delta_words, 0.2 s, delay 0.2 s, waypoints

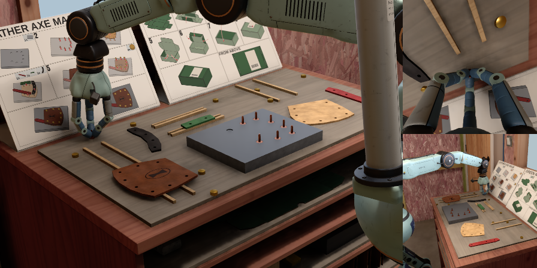R -281 603 1425, -9 100 1, -96 -9 27, 1, tips 0 -9 146, 8 4 146, -7 4 146. Base. Camera 630, -2 40 92, 100 4 0

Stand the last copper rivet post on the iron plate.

R right 3 up 4 tipaway 0 close 1t500505497i492496495m507497496 B500500500
